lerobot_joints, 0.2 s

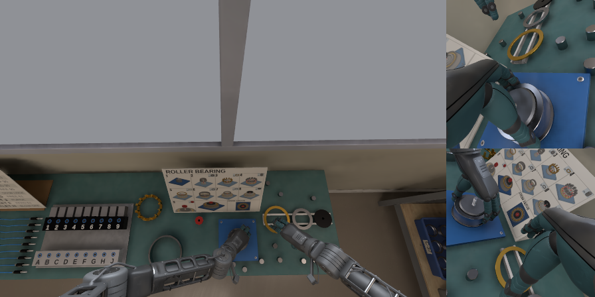R joints -38 54 -30 108 21 -11 -2, 177 -250 140, 0 1 -100, 70 72 1, 96, tips 15 -12 123, 21 106 124, 4 106 125, -13 107 122. L joints 4 13 -87 71 -36 -35 67, 155 -74 38, 1 1 -100, -69 72 0, 84, tips 15 6 125, 22 -92 126, 4 -93 126, -13 -88 122. Torso joints 753. Base. Head 0 69. Camera 216 0 1031, 36 0 -93, 0 -100 0
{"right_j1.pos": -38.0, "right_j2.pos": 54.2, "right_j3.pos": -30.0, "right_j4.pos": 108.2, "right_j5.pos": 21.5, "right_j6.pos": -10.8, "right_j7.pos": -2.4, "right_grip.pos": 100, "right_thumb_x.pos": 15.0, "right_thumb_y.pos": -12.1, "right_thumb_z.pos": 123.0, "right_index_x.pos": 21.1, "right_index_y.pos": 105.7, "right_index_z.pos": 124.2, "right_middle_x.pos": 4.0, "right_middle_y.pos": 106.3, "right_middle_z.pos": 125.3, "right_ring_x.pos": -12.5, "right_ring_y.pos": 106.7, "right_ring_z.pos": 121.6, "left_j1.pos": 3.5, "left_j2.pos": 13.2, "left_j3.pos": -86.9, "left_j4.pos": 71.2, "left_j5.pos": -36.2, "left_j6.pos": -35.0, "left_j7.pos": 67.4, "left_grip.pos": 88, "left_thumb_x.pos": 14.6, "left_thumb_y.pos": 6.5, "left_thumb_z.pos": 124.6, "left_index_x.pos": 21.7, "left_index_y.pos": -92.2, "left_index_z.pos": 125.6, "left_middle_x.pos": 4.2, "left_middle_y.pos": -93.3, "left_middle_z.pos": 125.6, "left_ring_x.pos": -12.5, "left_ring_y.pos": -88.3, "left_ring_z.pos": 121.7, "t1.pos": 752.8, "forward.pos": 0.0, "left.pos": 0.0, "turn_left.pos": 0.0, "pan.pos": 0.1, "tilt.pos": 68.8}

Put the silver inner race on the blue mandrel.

{"right_j1.pos": -38.0, "right_j2.pos": 54.2, "right_j3.pos": -30.0, "right_j4.pos": 108.2, "right_j5.pos": 21.5, "right_j6.pos": -10.8, "right_j7.pos": -2.4, "right_grip.pos": 100, "right_thumb_x.pos": 14.9, "right_thumb_y.pos": -12.0, "right_thumb_z.pos": 123.1, "right_index_x.pos": 21.1, "right_index_y.pos": 105.6, "right_index_z.pos": 124.3, "right_middle_x.pos": 3.9, "right_middle_y.pos": 106.3, "right_middle_z.pos": 125.3, "right_ring_x.pos": -12.6, "right_ring_y.pos": 106.7, "right_ring_z.pos": 121.6, "left_j1.pos": 3.6, "left_j2.pos": 13.2, "left_j3.pos": -86.9, "left_j4.pos": 71.2, "left_j5.pos": -35.9, "left_j6.pos": -35.1, "left_j7.pos": 67.2, "left_grip.pos": 89, "left_thumb_x.pos": 14.6, "left_thumb_y.pos": 8.4, "left_thumb_z.pos": 123.6, "left_index_x.pos": 21.7, "left_index_y.pos": -94.3, "left_index_z.pos": 125.6, "left_middle_x.pos": 4.2, "left_middle_y.pos": -95.3, "left_middle_z.pos": 125.6, "left_ring_x.pos": -12.5, "left_ring_y.pos": -90.3, "left_ring_z.pos": 121.7, "t1.pos": 753.0, "forward.pos": 0.0, "left.pos": -0.1, "turn_left.pos": 0.0, "pan.pos": 0.1, "tilt.pos": 68.8}
